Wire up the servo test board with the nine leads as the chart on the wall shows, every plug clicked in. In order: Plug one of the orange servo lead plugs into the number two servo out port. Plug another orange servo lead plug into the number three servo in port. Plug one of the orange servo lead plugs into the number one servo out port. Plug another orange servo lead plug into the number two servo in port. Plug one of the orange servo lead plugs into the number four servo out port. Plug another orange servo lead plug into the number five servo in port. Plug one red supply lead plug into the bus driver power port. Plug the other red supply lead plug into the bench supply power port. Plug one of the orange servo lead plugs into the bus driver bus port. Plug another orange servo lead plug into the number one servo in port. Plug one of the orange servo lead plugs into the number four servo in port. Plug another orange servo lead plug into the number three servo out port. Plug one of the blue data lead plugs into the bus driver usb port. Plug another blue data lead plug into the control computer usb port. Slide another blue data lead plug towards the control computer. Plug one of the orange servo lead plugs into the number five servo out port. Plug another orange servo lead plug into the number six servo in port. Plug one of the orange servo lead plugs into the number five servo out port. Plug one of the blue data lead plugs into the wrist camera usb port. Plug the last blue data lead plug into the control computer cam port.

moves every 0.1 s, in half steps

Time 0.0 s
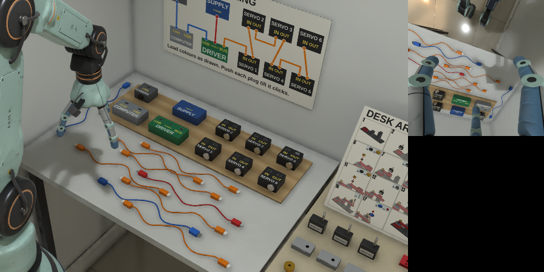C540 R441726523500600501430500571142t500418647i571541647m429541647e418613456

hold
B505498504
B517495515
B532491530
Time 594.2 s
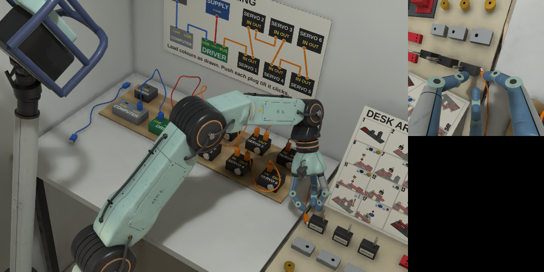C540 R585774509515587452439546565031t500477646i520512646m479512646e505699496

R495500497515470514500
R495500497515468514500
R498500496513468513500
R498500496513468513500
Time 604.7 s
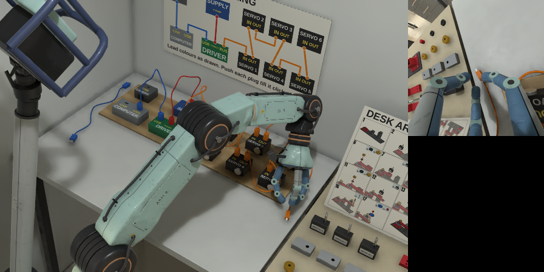C540 R571775514489579440499560580024t500480646i517510647m483510646e509708502

R503506502482532491500
R503508502484532492500
R502510501484530492500
R502508501490518496500
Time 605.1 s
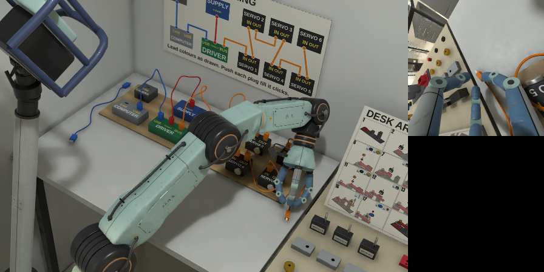C540 R571776514478572434521569569024t500480646i517510647m483510646e515718506

hold
R498500499500500500500
hold
hold
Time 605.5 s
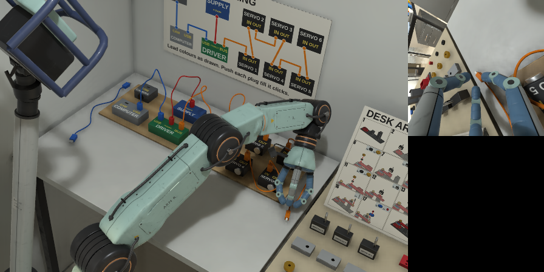C540 R571776514477571434523570568024t500480646i517510647m483510646e516719506

R502518492
R503534483497500501500
R500534484
R498526492
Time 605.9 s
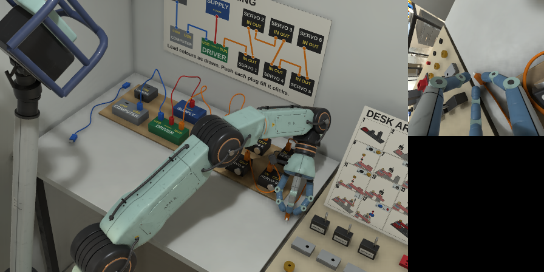C540 R572782511477570433522571567024t500480646i517510647m483510646e517719506

R499514497
R500508500
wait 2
Rm499502501
Ri501502501m499503501
Rt500504501i496499501m504500501
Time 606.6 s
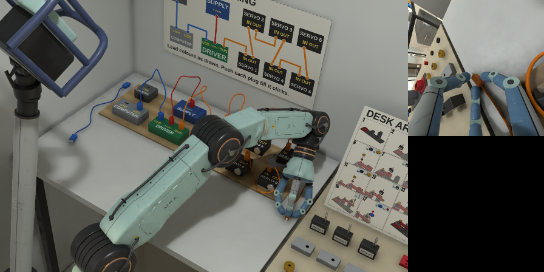C540 R571784511477570433522571567024t500480646i517509646m483509646e517719506

R501504498t500504500
Rt500505500i495499500m504499500
R500506500t500506500i495498500m505499500
R500506500i495498500m505499500
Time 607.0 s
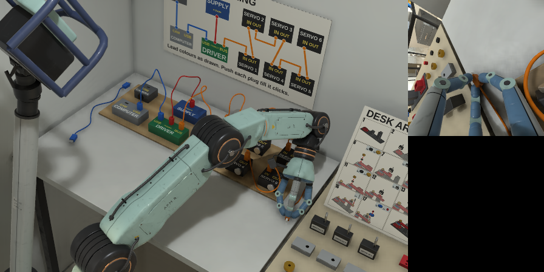C540 R572784511477570433522571567013t500485647i513506647m487506646e517719506

R500508500t500505500i500501500m500502500
R500510500t500506497i492498496m507498497
R498512499t500517491i479491487m520491488
R500514500t500518490i477490486m522490487
